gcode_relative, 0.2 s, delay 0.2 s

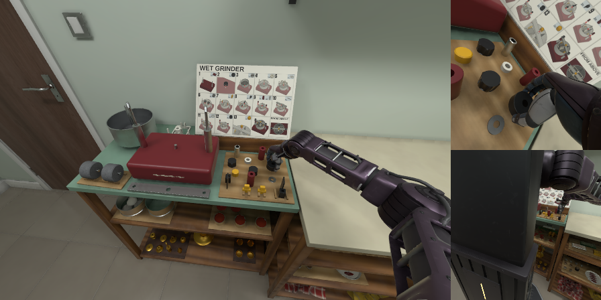R 620 -215 871, 0 0 -100, 98 20 0, 41, tips 13 12 104, 18 65 106, 3 65 106, -10 57 102, -23 58 92. Base. Head -2 40. Camera 137 -6 1358, 77 -3 -64, -4 -100 0

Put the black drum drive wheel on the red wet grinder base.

G91 G1 X-39.1 Y11.2 Z22.0 A0.0 B0.0 C0.0 S26.8
M100 (thumb) -0.1 -1.6 0.1
M100 (index) -0.4 0.9 0.0
M100 (middle) 0.7 1.2 0.1
